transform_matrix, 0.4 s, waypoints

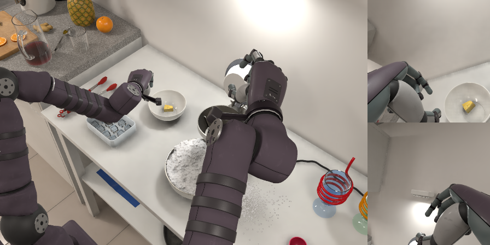R 530 -95 618, 41 71 -57, 74 10 66, 21, tips 15 14 139, 16 66 139, 7 35 78, -9 32 68, -23 32 61. L 660 363 177, 36 23 -90, -76 -49 -43, 18, tips 15 -18 139, 15 -66 141, 7 -35 80, -9 -33 70, -23 -32 62. Camera 6 -438 1175, 47 46 -75, 68 -73 -1
right matrix: -0.529 0.744 0.408 0.530 0.694 0.102 0.713 -0.095 0.489 0.661 -0.570 0.618; gripper: 0.021; thumb: 0.015 0.014 0.139; index: 0.016 0.066 0.139; middle: 0.007 0.035 0.078; ring: -0.009 0.032 0.068; little: -0.023 0.032 0.061
left matrix: 0.544 -0.759 0.358 0.660 -0.839 -0.492 0.232 0.363 0.000 -0.427 -0.904 0.177; gripper: 0.018; thumb: 0.015 -0.018 0.139; index: 0.015 -0.066 0.141; middle: 0.007 -0.035 0.080; ring: -0.009 -0.033 0.070; little: -0.023 -0.032 0.062

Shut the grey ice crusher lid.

right matrix: -0.647 0.629 0.431 0.591 0.740 0.382 0.553 -0.064 0.183 0.677 -0.713 0.606; gripper: 0.031; thumb: 0.015 0.009 0.139; index: 0.015 0.075 0.140; middle: 0.007 0.035 0.081; ring: -0.008 0.032 0.070; little: -0.022 0.032 0.062
left matrix: 0.545 -0.760 0.353 0.624 -0.838 -0.493 0.232 0.369 -0.002 -0.422 -0.907 0.206; thumb: 0.015 -0.017 0.139; index: 0.015 -0.067 0.141; little: -0.022 -0.032 0.062
